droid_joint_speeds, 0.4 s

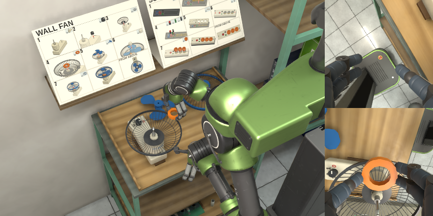R joints -46 25 94 -18 -86 -154, 496 162 1085, -5 -1 -100, -96 -27 5, 46, tips 0 -32 145, 12 32 147, -12 31 146. L joints -2 -42 143 13 -68 139, 265 223 997, 3 21 -98, 79 -61 -10, 51, tips 0 35 145, 12 -34 147, -12 -34 147. Torso joints 758. Base. Camera -407 675 2354, 57 -29 -77, -47 -88 -1

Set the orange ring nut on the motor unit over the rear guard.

[-0.23, 0.22, -0.39, 0.15, 0.32, -0.26, 0.75, 0.000, 0.000, 0.000, 0.000, 0.000, 0.000, 0.000, 0.000, 0.000, -0.01, 0.00, 0.00, -0.01, 0.00, 0.01, 0.59, 0.000, 0.000, 0.000, 0.000, 0.000, 0.000, 0.000, 0.000, 0.000, 0.000, 0.000, 0.000, 0.000]
